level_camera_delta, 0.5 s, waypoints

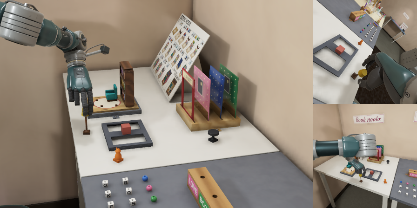R -224 572 1270, 0 100 0, 30 0 -95, 44, tips 15 18 124, 23 76 125, 6 76 125, -10 40 66, -22 39 60. Base. Camera 1462, 0 40 92, 100 -1 0

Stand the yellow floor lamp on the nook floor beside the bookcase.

R498506500500500500491t500506500i500495500m500495500r500499500l500500500 B500500500
